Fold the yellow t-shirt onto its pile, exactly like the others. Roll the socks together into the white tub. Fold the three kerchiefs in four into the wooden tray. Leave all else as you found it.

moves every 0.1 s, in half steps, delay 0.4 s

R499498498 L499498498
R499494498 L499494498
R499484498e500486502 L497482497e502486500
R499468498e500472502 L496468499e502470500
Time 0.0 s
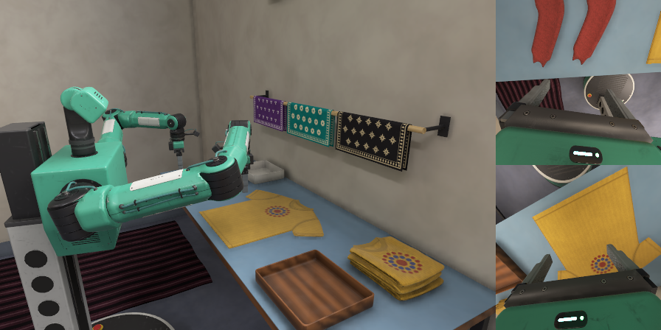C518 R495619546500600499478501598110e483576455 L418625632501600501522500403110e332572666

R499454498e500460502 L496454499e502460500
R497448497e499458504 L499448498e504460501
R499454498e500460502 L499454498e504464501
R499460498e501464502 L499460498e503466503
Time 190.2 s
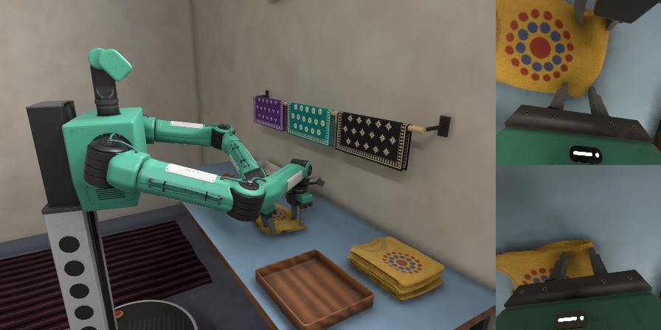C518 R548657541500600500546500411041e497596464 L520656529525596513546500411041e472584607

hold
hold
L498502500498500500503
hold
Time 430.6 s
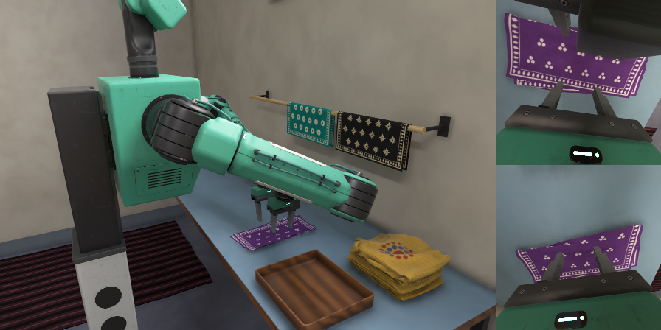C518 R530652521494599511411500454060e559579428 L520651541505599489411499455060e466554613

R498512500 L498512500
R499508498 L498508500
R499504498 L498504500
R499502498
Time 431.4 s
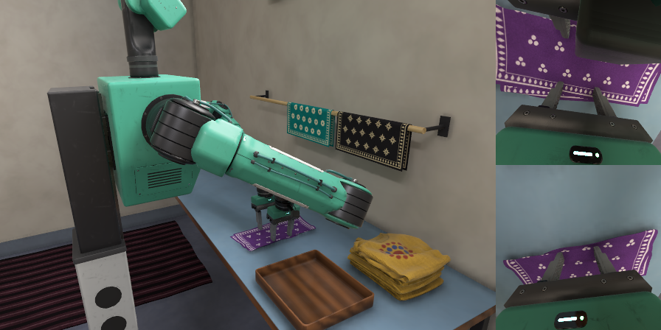C518 R530660521494599511411500454060e556583428 L520659541506599489411500454060e466559612

R500502500 L498502500
R500506500
hold
L498504500500500500500
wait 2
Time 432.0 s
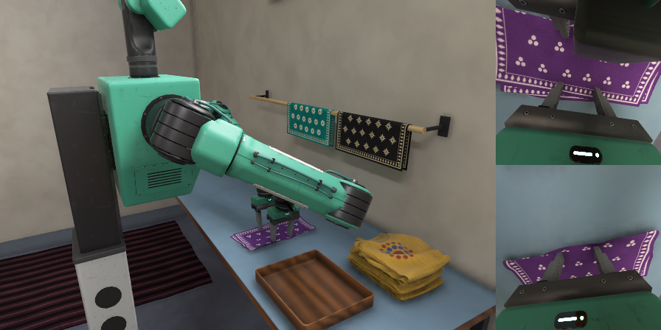C518 R530661521494599511411500454060e556584428 L520659541506599489411500454060e466559612

hold
R499502498500500500490 L498502500500500502490
R499502498500500500490 L498502500500500502490
L499502498
R498502500500502500503 L499502498500500500503
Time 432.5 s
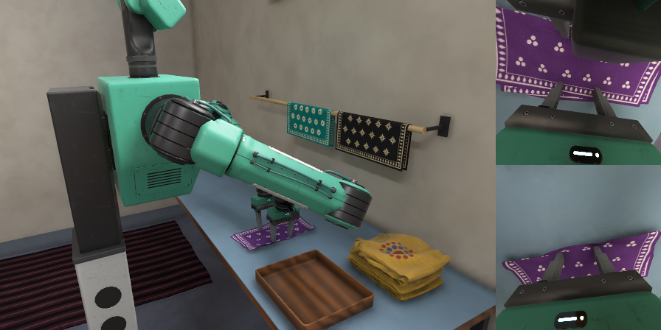C518 R530661521495599511411500454060e556584428 L520660541506599489411501455060e466560612

R498502500500502500495 L499502498500500500495
hold
hold
hold
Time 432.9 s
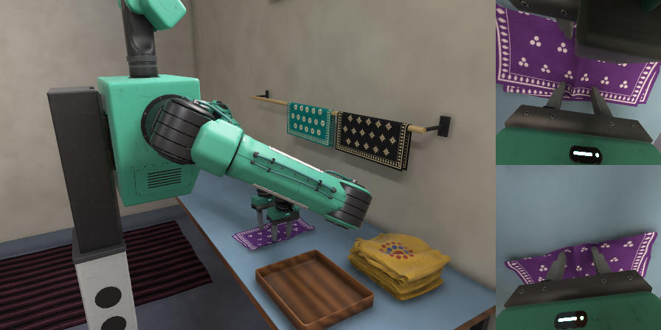C518 R530661521495599511411500454050e556584428 L520660541506599489411500455050e466560611

R499502498500500500492 L498502500500500500492
hold
hold
R499502498500500500494 L498502500500500502494
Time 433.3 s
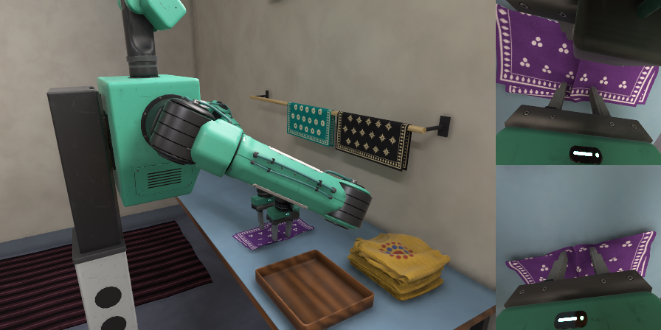C518 R530661521495599511411500455046e556584428 L520660541506599489411501454045e466560611

hold
hold
hold
R500502498500500500492 L496502499500500500493
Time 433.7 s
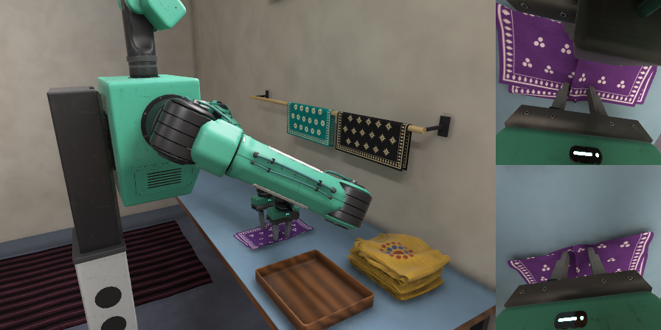C518 R530661521495599511411500455032e556584428 L520660541506599489411501455031e466560611

hold
hold
hold
R499502498500500500494 L498502500500500500493
hold
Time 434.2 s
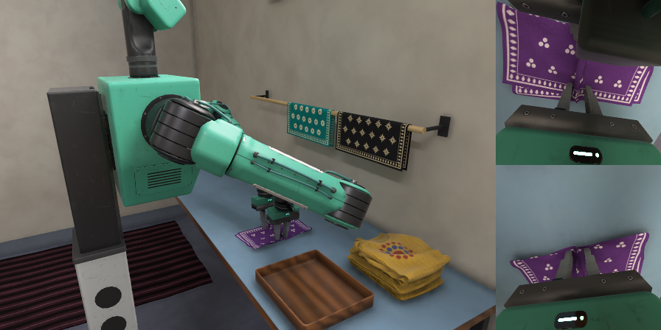C518 R530661521495599511411500455024e556584428 L520660541506599489411500455024e466560611

hold
hold
R499502498500500500492 L498502500500500502493
hold
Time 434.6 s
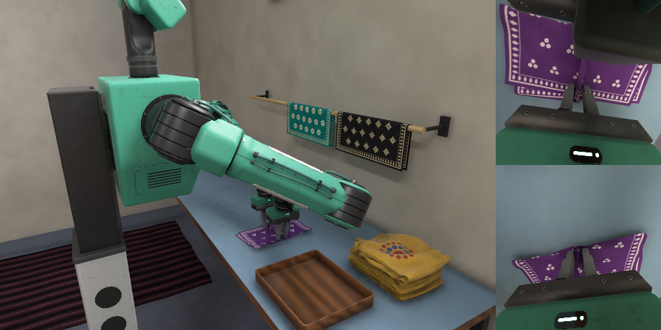C518 R530661521495599511411500455018e556584428 L520660541506599489411501455018e466560611

hold
hold
R500502498500500500497 L499502498500500500496
hold
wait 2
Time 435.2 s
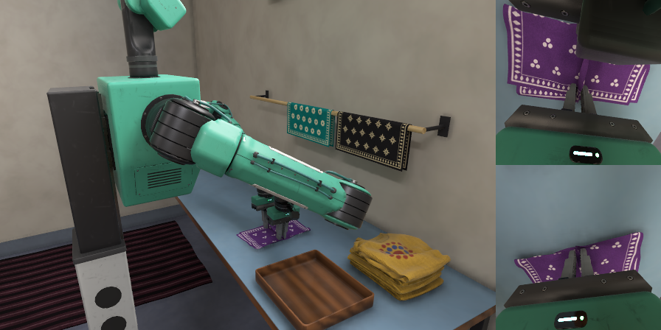C518 R530661521495599511411500455010e556584428 L520660541505599489411500455011e466560611

R498502500500500500495 L498502500500500500495
hold
hold
hold
hold
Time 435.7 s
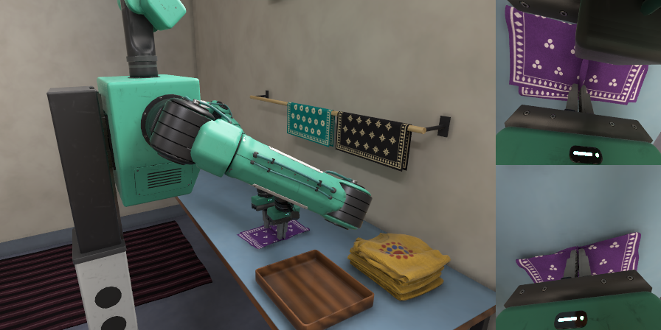C518 R530661521495599511411500455004e556584428 L520660541506599489411500455004e466560611

R499502498
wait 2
R500486498e505488505 L497486497
R500470498 L497470497
R500460500 L498460500
R498458500 L496456499e500472506
R498452500 L499452498
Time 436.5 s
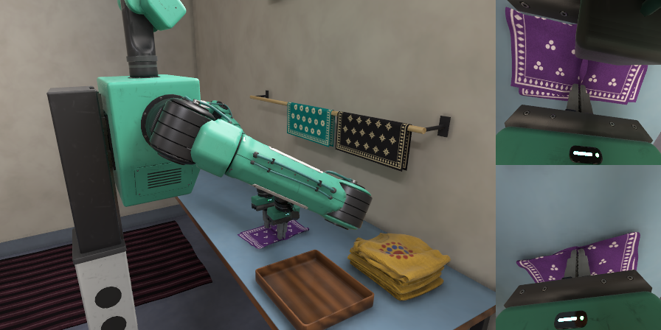C518 R530661521495599511411500455002e556584428 L520659541506599489411500455002e466560611

R499448498 L500450498
R501444496 L501444496
R501436494 L501436494
R501430490 L502428490
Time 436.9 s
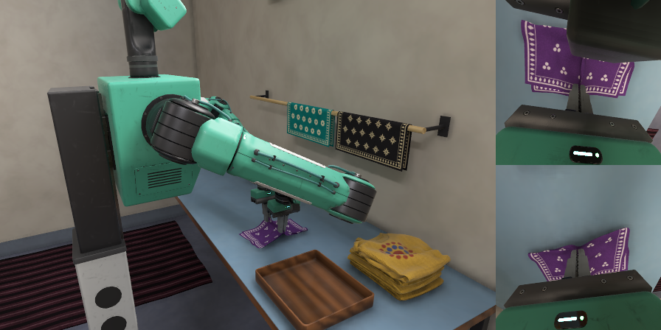C518 R530653521495599511411500455002e558580428 L520651541506599489411500455002e466555613

R505426487498500500500 L505426487e506460500
R506430483 L507430481e511458497
R507438479e513464483 L509438480
R511448472e511466474 L511446474
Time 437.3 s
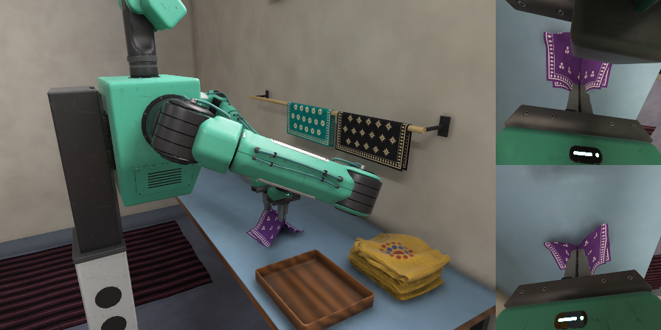C518 R531641520495599511411500455002e560575427 L520639541506599489411500455002e465549615

R515454467e509468465 L515454467
R520462455500500498500 L520462455500500498500
R524466446503500497500 L527466445501500496500
R527472437503500497500 L529472435501500496500
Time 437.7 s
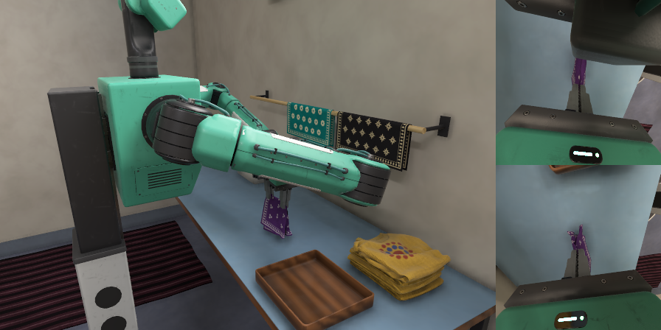C518 R532627517495599511411500455002e563567424 L522625537506599489411500455002e466540614

R527476437501500496500 L529476435503500497500
R517486457 L519486459
L506494485500500498500
hold
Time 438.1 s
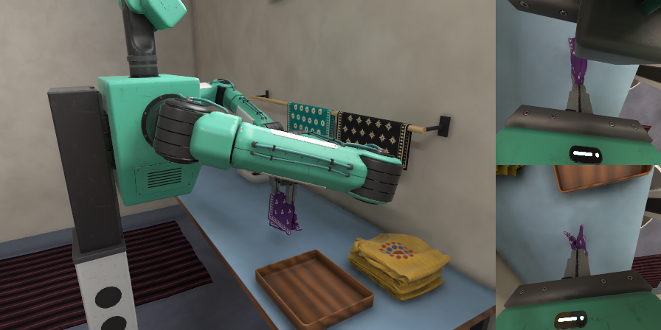C518 R537619507496599512411502455002e565561414 L526617527507599490411502455002e473536609

hold
hold
hold
R499498498
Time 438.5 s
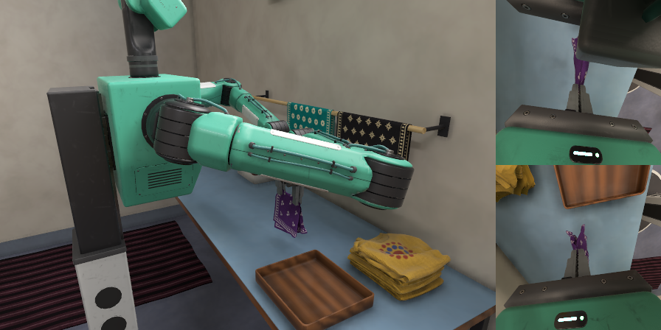C518 R540617500498599512411503455002e564559404 L530615520508599491411503455002e480535603

R499500498 L497498497
hold
hold
R498498500
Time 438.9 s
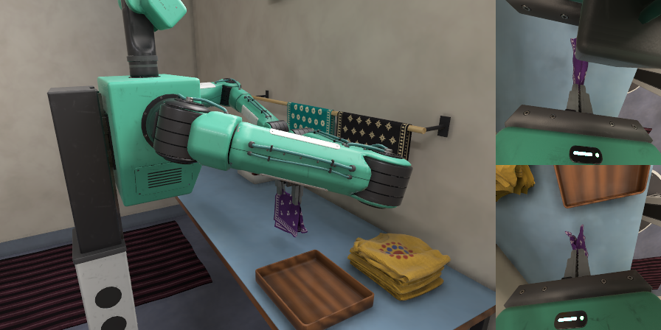C518 R540617500498599512411503455002e564559404 L530615520508599491411503455002e480535603

hold
hold
hold
hold
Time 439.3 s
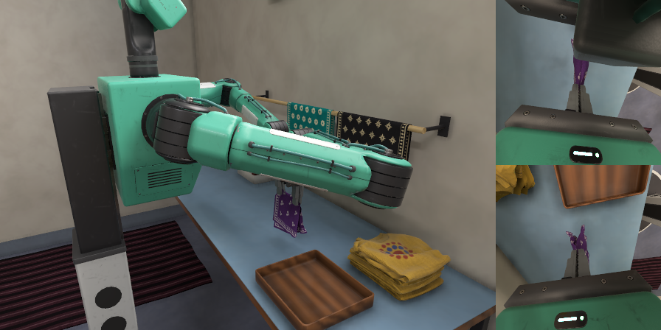C518 R540617500498599512411503455002e564559404 L530615520508599491411503455002e480535603

hold
hold
hold
hold
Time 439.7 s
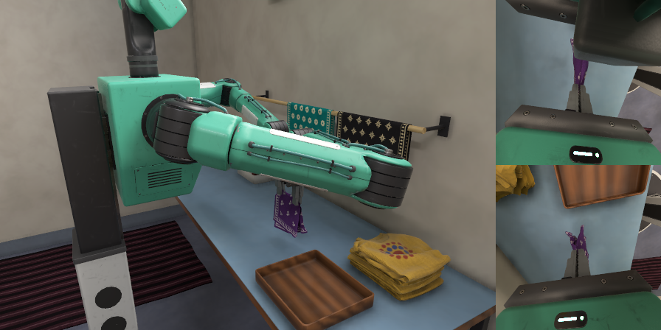C518 R540617500498599512411503455002e564559404 L530615520508599491411503455002e480535603

hold
hold
hold
hold
hold
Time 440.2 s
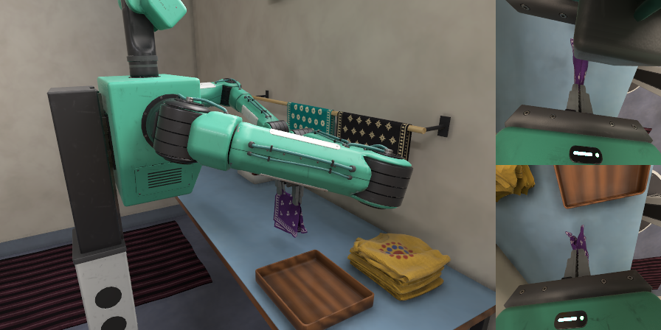C518 R540617500498599512411503455002e564559404 L530615520508599491411503455002e480535603

hold
hold
hold
hold
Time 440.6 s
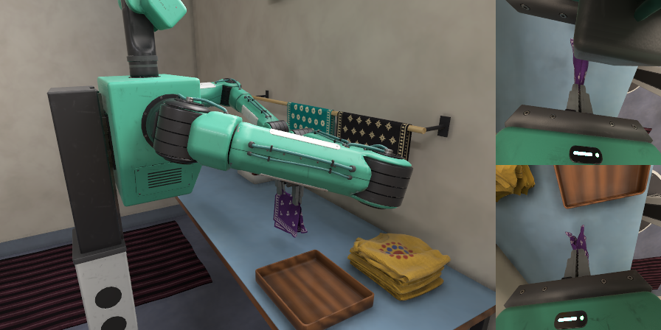C518 R540617500498599512411503455002e564559404 L530615520508599491411503455002e480535603

hold
hold
hold
hold
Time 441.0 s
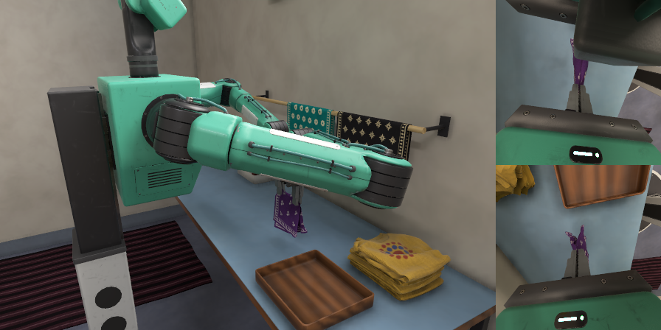C518 R540617500498599512411503455002e564559404 L530615520508599491411503455002e480535603

R523496469 L523496469500500498500
R545492437502500499500 L547494438e554500442
R558492418 L558494420502500499500
R556496419502500499500 L556494419503500497500
R552498427500500498500 L552496427501500496500
R548496434499500496500 L552496433
R549496436499500496500 L549498436499500496500e541508430
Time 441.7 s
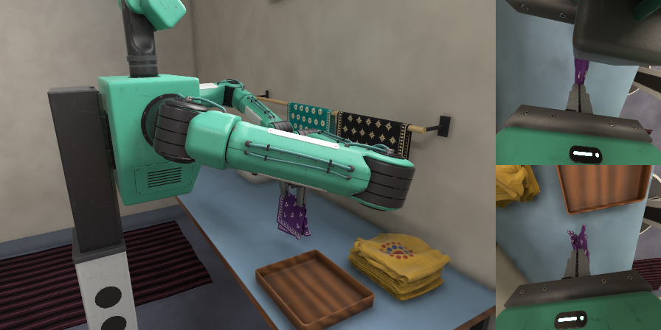C518 R545616494498599512411504455002e563557396 L534615514509599491411504455002e486535597

R549498436501500496500e472482439 L549498436501500496500e539504427
R552500433e470478439 L552500433501500494500e538508423
R555502430500500498500 L555502430e533512418
R555506430501500496500 L555506431501500496500
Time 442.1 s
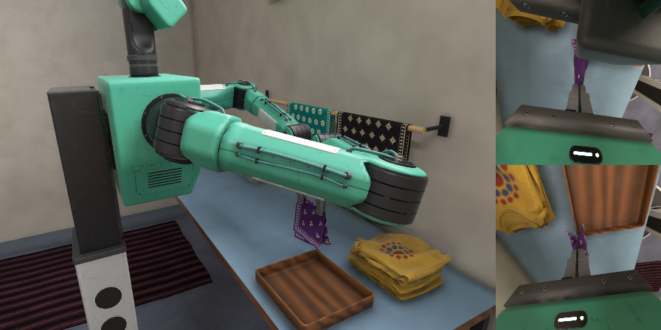C518 R557616478499599514411506455002e557554378 L546614498510599492411505455002e497537582

R552510435 L554510435501500496500
R540514450501500496500 L542514451501500494500
R527514466501500496500 L527514466501500494500
R509518482501500494500 L508518484502500492500
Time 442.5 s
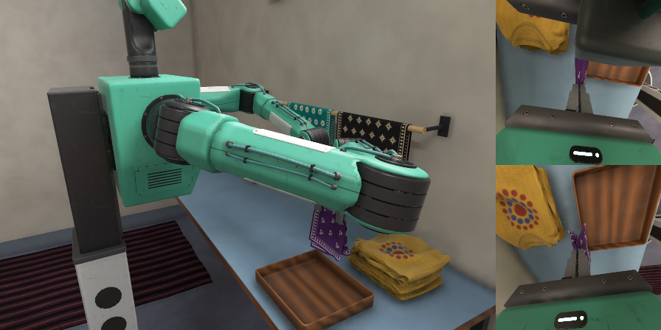C518 R568616463501599514411507455002e551550366 L558614484512599493411507455002e504538566

R494522492504500493500 L494522492504500493500
R483526496504500491500 L483526496504500491500
R479528493505500489500 L477528492504500491500
R474526489505500489500 L472526489504500491500e503502488
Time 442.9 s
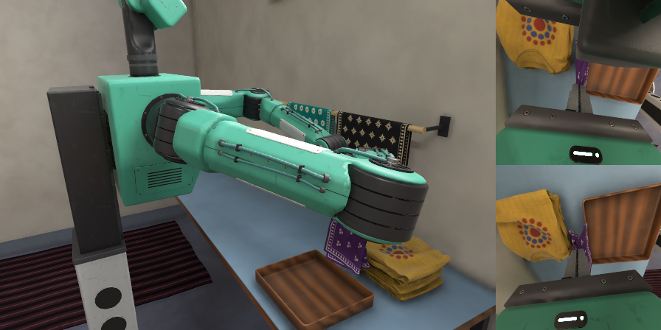C518 R578619452503599515411510455002e545549358 L567617472514599494411510455002e508542552

R469520486507500489500 L467522485504500491500
R461518482507500489500 L461516484505500489500
R456516478505500489500 L455514480505500489500
R452518477505500489500 L452516479507500487500
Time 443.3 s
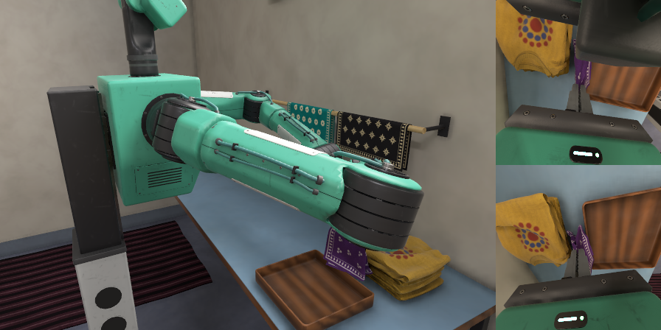C518 R576625450509598518412517455002e542550355 L565623470520598497412517455002e508544550

R456516478505500489500 L455516480507500489500
R472510489504500493500 L472510489504500493500
R488502497
L498500501
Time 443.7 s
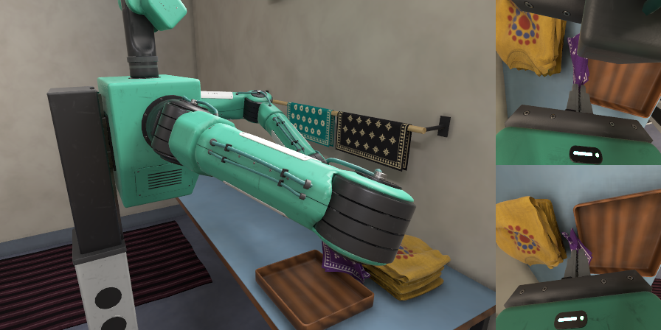C518 R569629446517596522414525456002e536550348 L558628467528596500414525456002e509543548

hold
hold
hold
R496498501 L496496501
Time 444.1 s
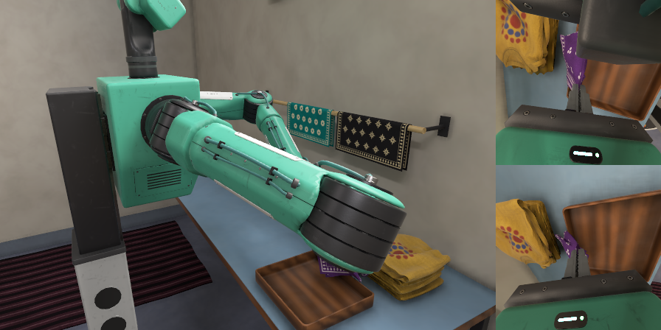C518 R563632443522594525415531457002e532549345 L552630464533594503415531457002e509543546

R495496503
hold
hold
hold
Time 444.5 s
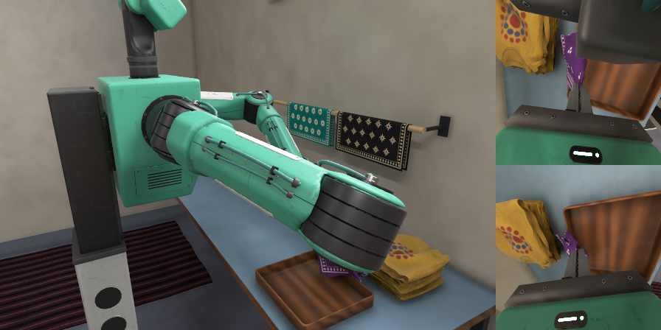C518 R563632443522594525415531457002e532549345 L552630464533594503415531457002e509544545

hold
R482510491501500494500 L479510493503500495500e500514494
R465522483505500489500 L463520484507500489500e498540485
R456528478508500485500 L454528478507500487500e496554483
R457528481508500485500 L456530478507500487500e494558482
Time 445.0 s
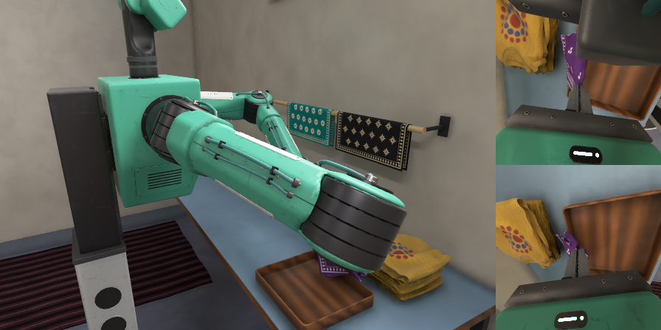C518 R562632444522594525415531457002e532549345 L552630464533594503415531457002e509543546

R459534483505500487500 L457534481507502487500e492564483
R463532484505500487500 L461532484505502487500e488566482
R463536482505500489500 L465536485505500487500e486566484
R465538483507500489500 L465538485505500487500e483570479
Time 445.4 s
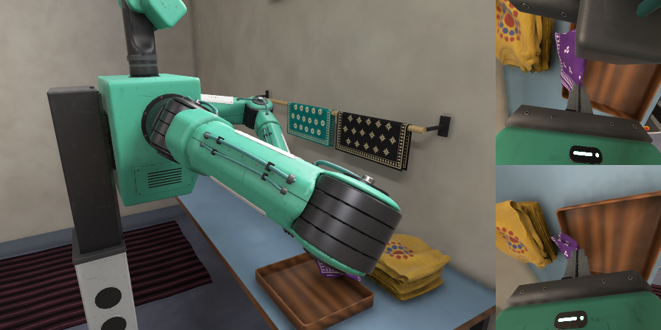C518 R557635441528592528417537458002e529548342 L547634461538592506417537458002e509550544

R467540485507500489500 L465542485507500489500e479572478
R470542486505500489500 L467542485507500489500e474572481
R472544489505500489500 L470546486505500489500e469578484
R474544489504500491500 L474544489504500491500e464580487
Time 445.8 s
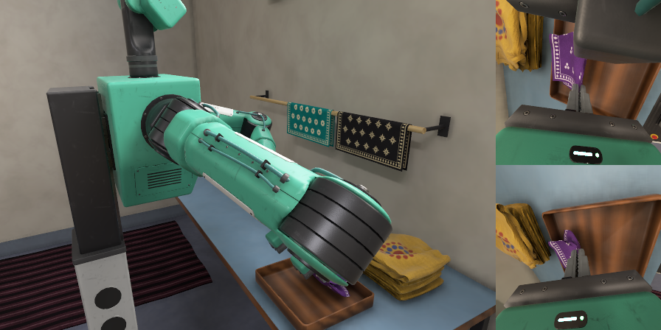C518 R549643437536588532421546459002e525549339 L539641457547588510421546460002e507563540

R481526493 L483528494e475552494
R492508498500500498500 L490508498
hold
hold
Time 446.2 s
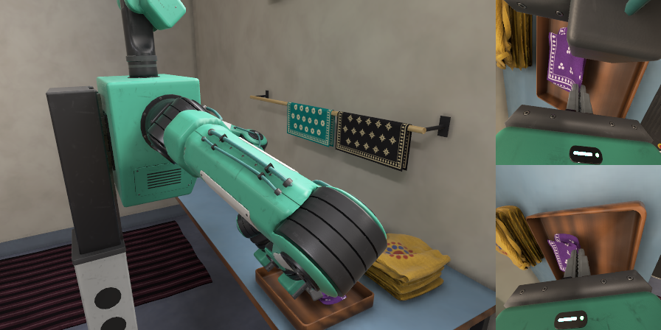C518 R543652434542584535425554462002e524553339 L533650454553584513425554462002e501579536

hold
hold
R500498502 L500498502
hold
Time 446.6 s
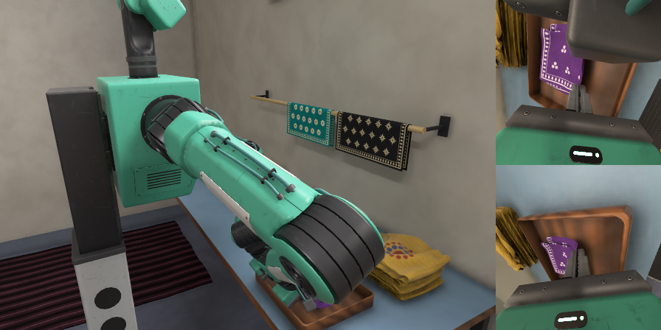C518 R541656433543582536426556462002e524555340 L531654453555582515426556462002e498585535

R500498502
hold
hold
R498496500500500498510 L496498501500500498510e496508501
R496494499500500498516 L496496501500500498516e491516504
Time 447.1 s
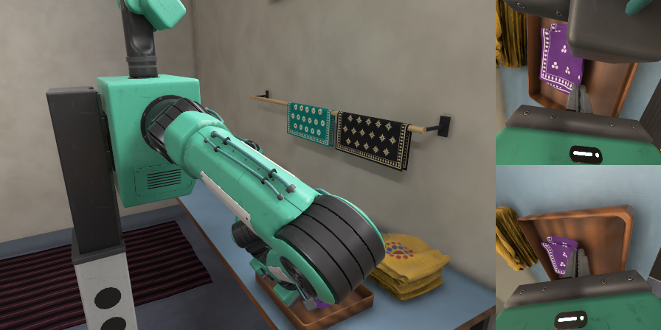C518 R541656433543582536426556462002e524555340 L531654453555582515426556462002e498585535

R496492501 L496494499e488518505
R496492501500500500508 L496492499500500500508e489516503
L496492499
R496492499500500500503 L496492499500500500503
R489486495 L489486495
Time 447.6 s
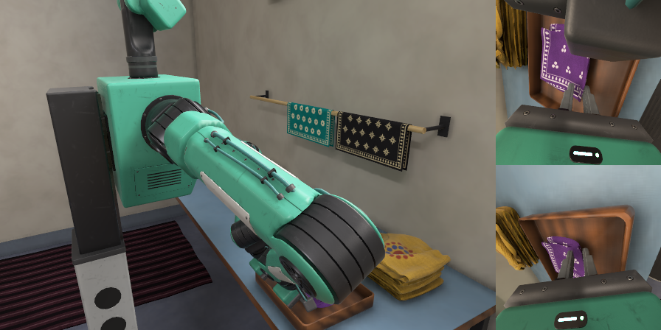C518 R541656433544582537426556462018e524555339 L531654453555582515426556462018e497587536

R483480494500500500503 L483480494498500500504
R479478493 L480478491
R480478491498500500504 L479478493500500500503
R480478491 L480478491
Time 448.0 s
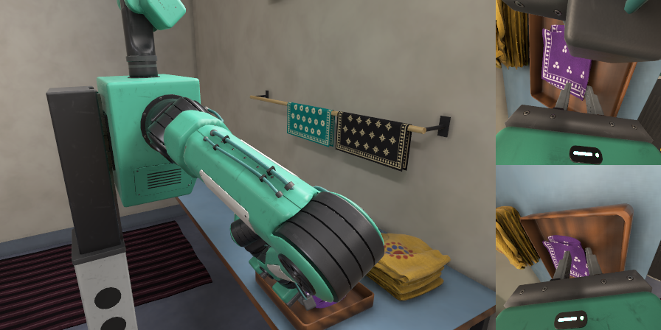C518 R541654433544582537426556462029e524554339 L530653453555582515426556462029e496589536

R479480493 L481478493
R486486497 L487486495
hold
hold
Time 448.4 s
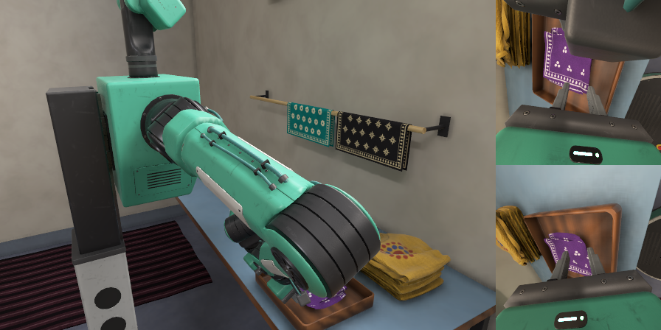C518 R537650431544582536426556462036e522551337 L526648451555582514426556462036e496588536

hold
R514476512496502509503 L512474518496500509503
R529452522489502518504 L524450535493500519504
R537436532486500523500 L534438546490498524500
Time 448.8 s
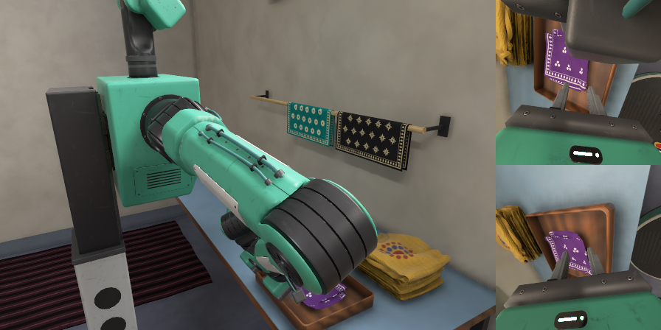C518 R535648430544582536426556462036e520549336 L525646450555582514426556462036e496588535

R537438534486500523500 L532440545490498524503
R535438532486500523500 L530438545490498524500
R533436531486500523505 L530436545490500524500
R533434533486502523500 L529432549490500522500
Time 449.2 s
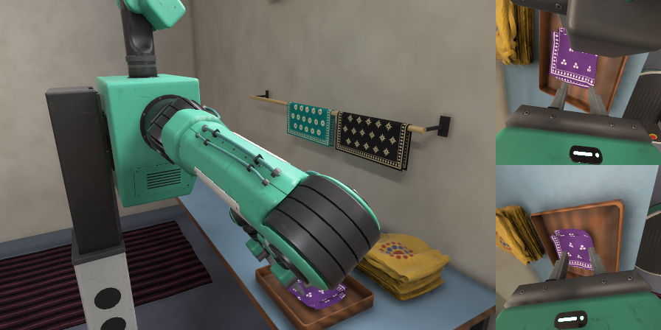C518 R539643432539586533423550461040e521547336 L527641453549586512423550461040e497586540

R532432535486502521500e550504540 L528432551490498522503
R532430537490500514500 L528430553496498515500
R530432535 L526434552e508458535
R517458521 L512458532
